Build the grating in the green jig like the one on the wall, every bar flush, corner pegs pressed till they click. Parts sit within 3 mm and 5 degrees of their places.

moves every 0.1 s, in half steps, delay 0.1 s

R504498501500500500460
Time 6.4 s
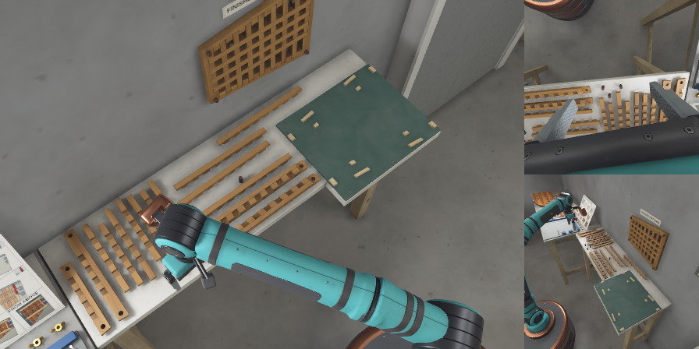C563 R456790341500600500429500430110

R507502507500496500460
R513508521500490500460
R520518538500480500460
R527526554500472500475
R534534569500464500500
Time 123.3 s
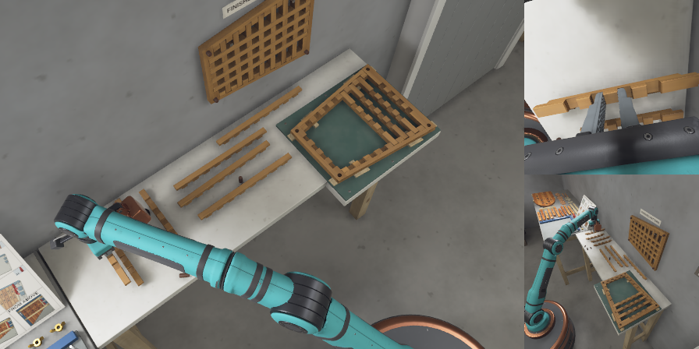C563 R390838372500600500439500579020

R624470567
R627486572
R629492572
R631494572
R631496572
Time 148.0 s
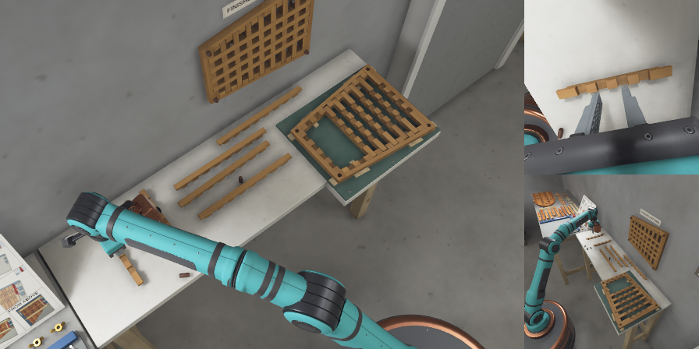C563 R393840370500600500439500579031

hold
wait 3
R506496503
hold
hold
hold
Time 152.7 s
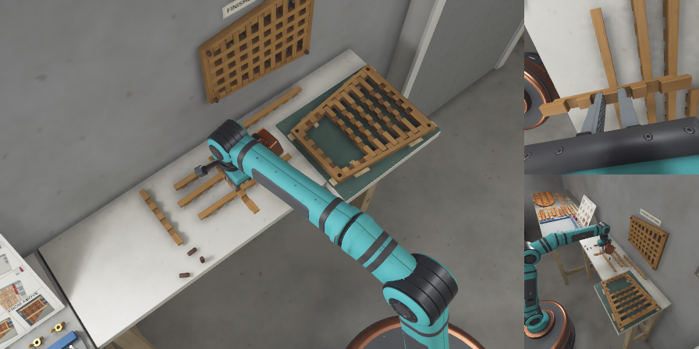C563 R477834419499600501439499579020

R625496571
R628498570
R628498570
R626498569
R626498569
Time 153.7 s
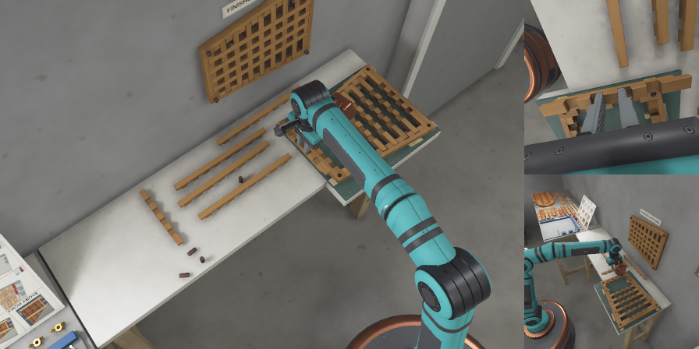C563 R527834448498600501439499579020

R617510564
R600520555502502500500
R582530543
R554538528
R532538516
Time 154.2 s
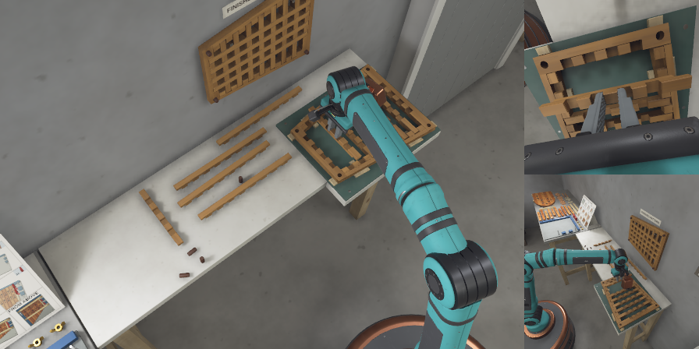C563 R548838460498600501439498579020

R513526506
hold
hold
hold
hold
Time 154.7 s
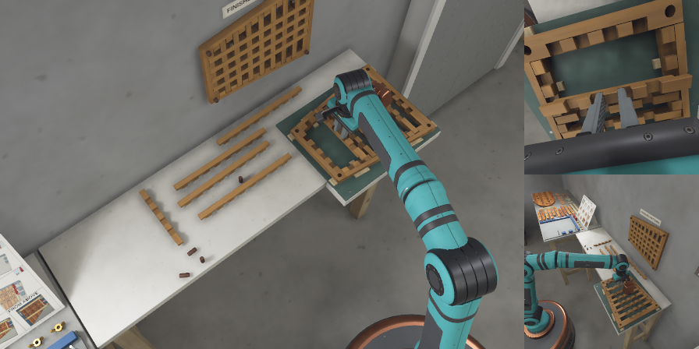C563 R551843462498600502439498579020

hold
hold
R497498495
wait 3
R501496496
hold
hold
R501506496
R501514496502498500500
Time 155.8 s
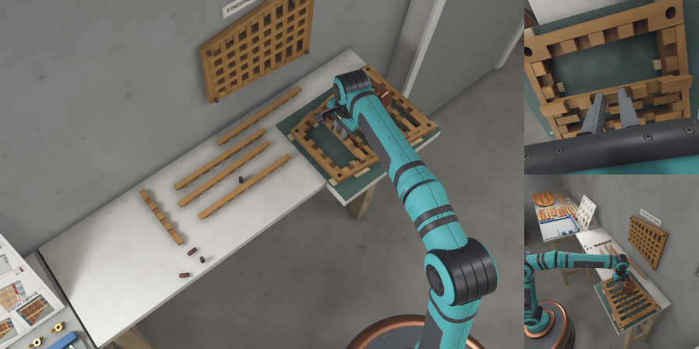C563 R551843462498600502439498579020

R499518496
R499516496
R501512496
R503510494
R503506496498500500500
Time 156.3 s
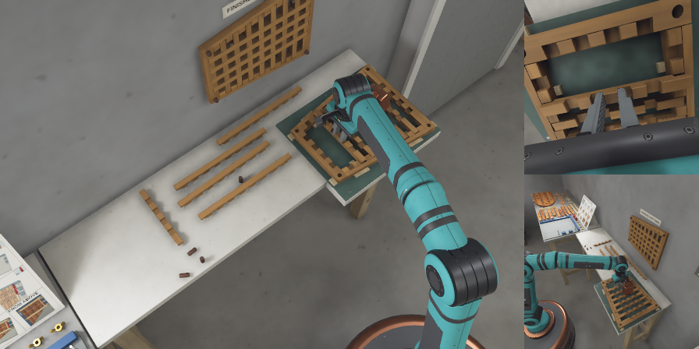C563 R551847461498600502439497579020

R501506496496500497500
R500508498
R498510498
R498508498
hold
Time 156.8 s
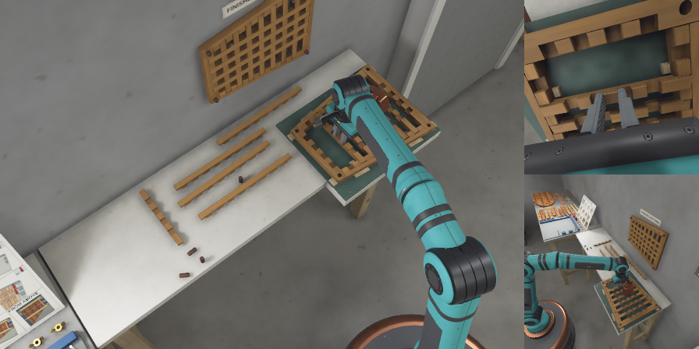C563 R551849461499600501439499579020

hold
R500500498
R500498498500500500500
hold
hold
R500498498500500500510
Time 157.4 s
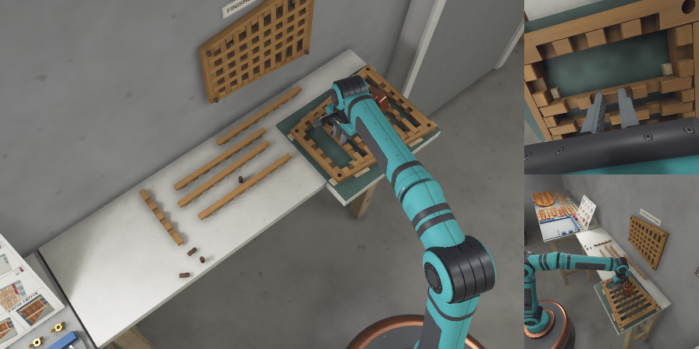C563 R551850461500600500439500579020

R500498498500500500508
hold
hold
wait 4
R498494498
R498478498
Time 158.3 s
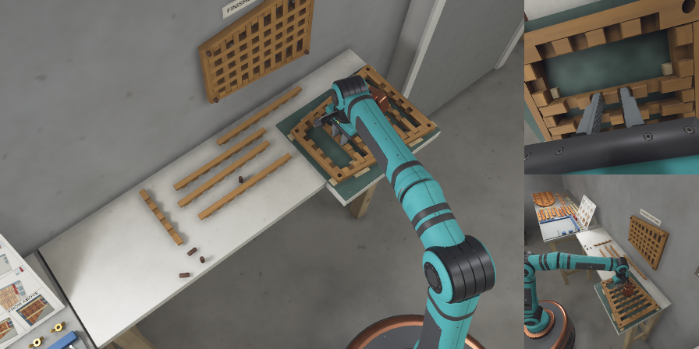C563 R551850461500600500439500579028

R497458495
R488434490
R469422482500500500503
R435428466
R405444452
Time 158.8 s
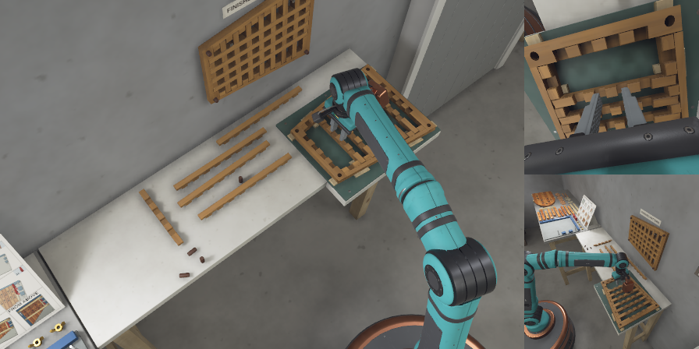C563 R547839459500600500439500579031

R380466442
R369480436
R366492433
R364494433
R364496433
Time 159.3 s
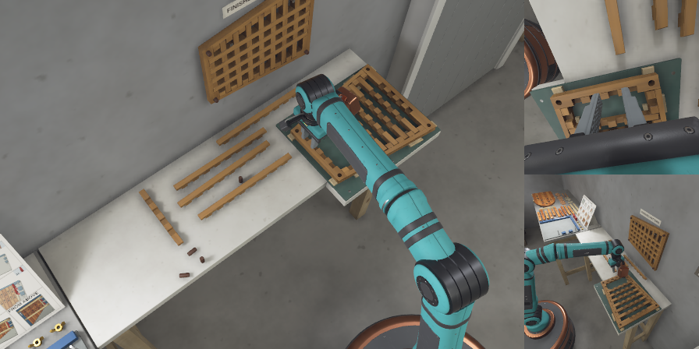C563 R521834447500600500439500579031

R364498433
R364498433
R364498433
R364498433
R364498433
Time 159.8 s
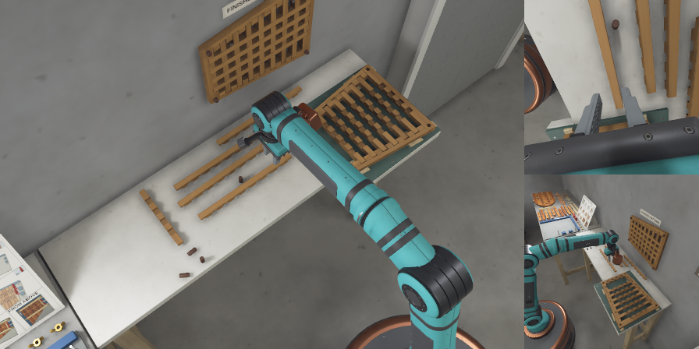C563 R494834434500600500439500579031

R366498433
R366498433
R365498435
R365498435
R365498435
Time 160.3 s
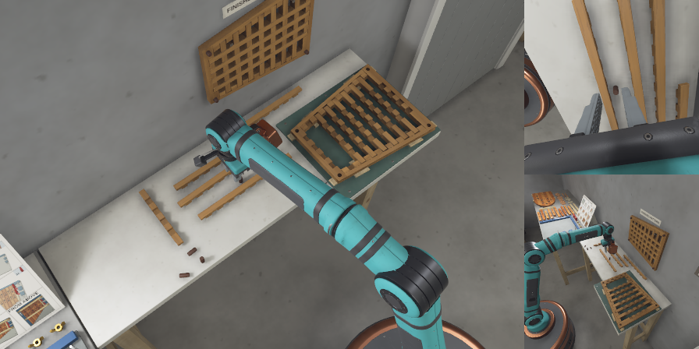C563 R466834420500600500439500579031

R365498435
R365498435
R365498435
R367500435
R373504436
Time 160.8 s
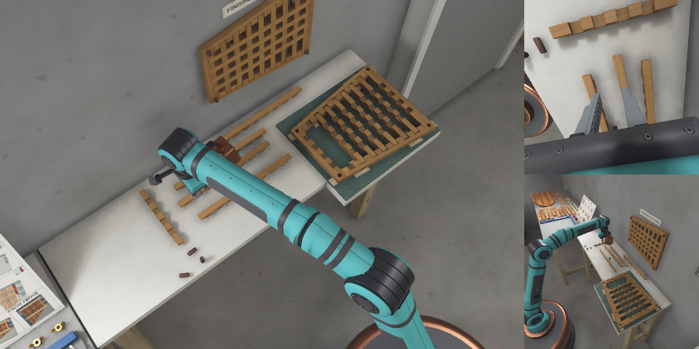C563 R438834407500600500439500579031

R386512443
R405518452
R435526466
R461530479
R483522491
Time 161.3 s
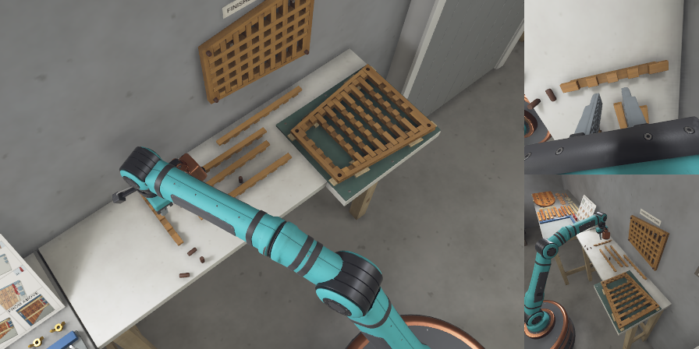C563 R420839398500600500439500579031

R494512497
hold
hold
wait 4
R506496503
hold
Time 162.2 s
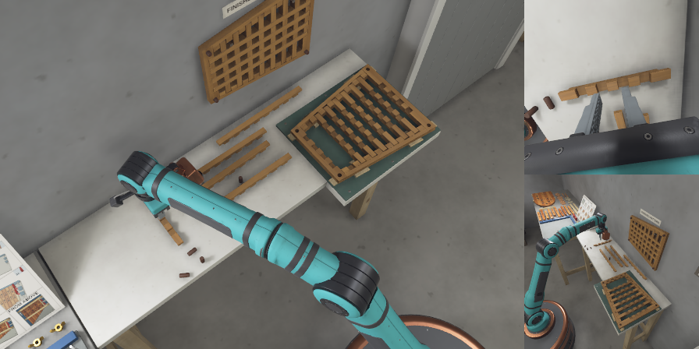C563 R419841398500600500439500579031

hold
hold
hold
R502512500
R502528500
R502546500
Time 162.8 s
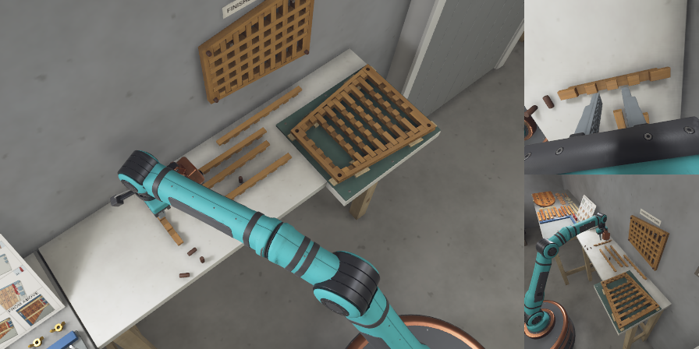C563 R419841398500600500439500579031

R502552500
R502546500
R502536498
R502520498
hold
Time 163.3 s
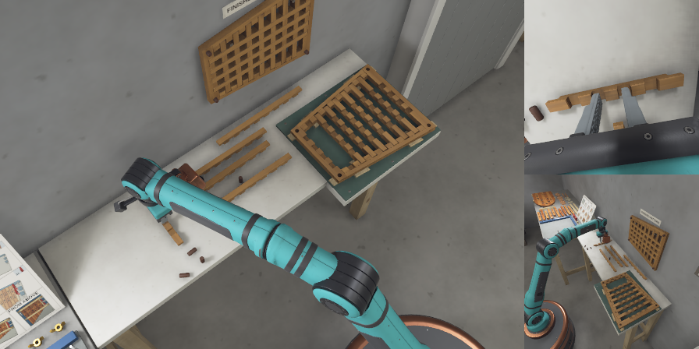C563 R419851398500600500439500579031

hold
R502498500500500500469
hold
hold
hold
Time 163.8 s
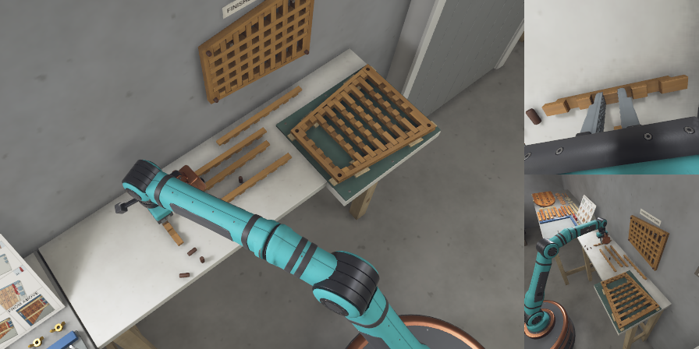C563 R419852398500600500439500579020

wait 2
R504480501
R504460501
R511432504
R523418508
R553418522
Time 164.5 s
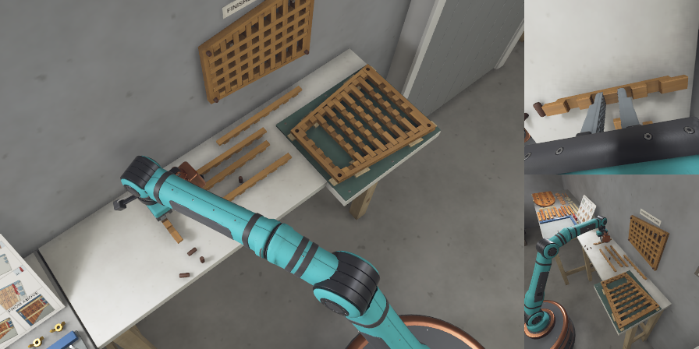C563 R420844399500600500439500579020

R585432538
R611452550
R626470555
R632486558502500500500
R634492559
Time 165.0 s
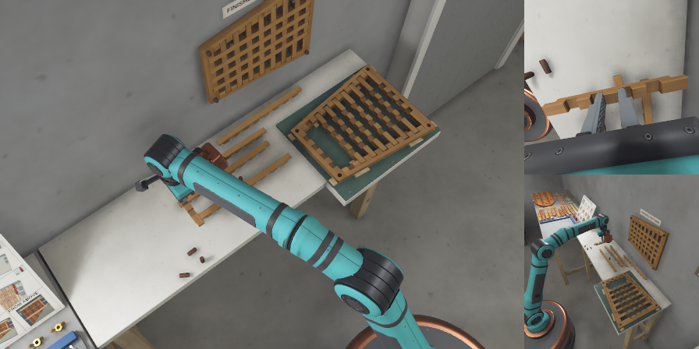C563 R440835408499600500439500579020

R634494559
R634496559
R634498559
R634496559
R634496559
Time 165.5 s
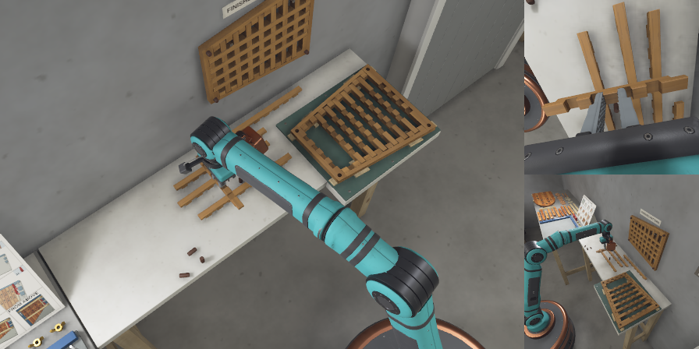C563 R467835420499600500439499579020

R634496559502500500500
R634498559
R634498559
R634498559
R632496558
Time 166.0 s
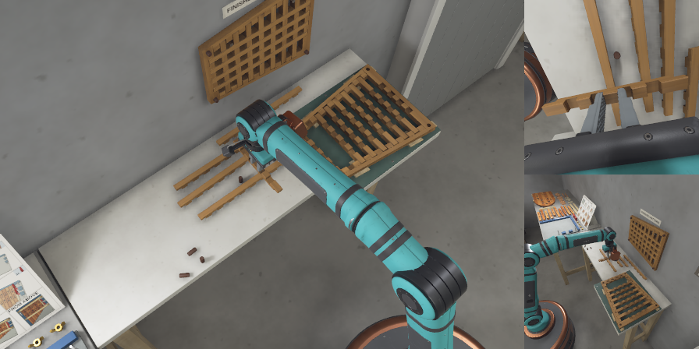C563 R494835433498600501439498579020

R632496558
R632496558
R634498559
R632498556
R630504556502500498500
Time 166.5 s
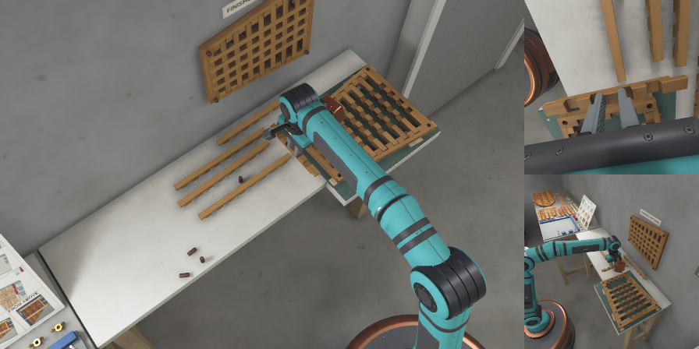C563 R521835446498600501439498579020

R623510553
R608520546
R587528538
R557536524
R532538512502502500500
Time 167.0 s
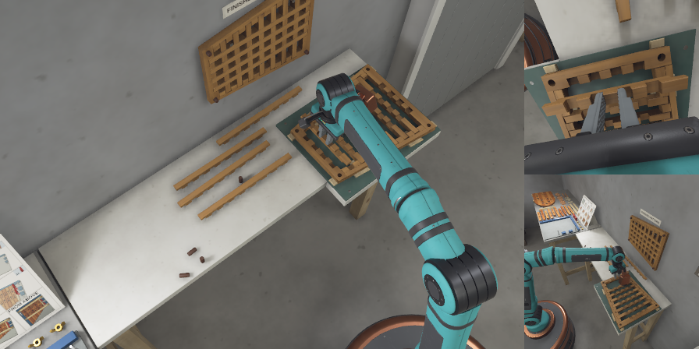C563 R541839455498600501439498579020

R516528503
hold
R502502498
hold
hold
hold
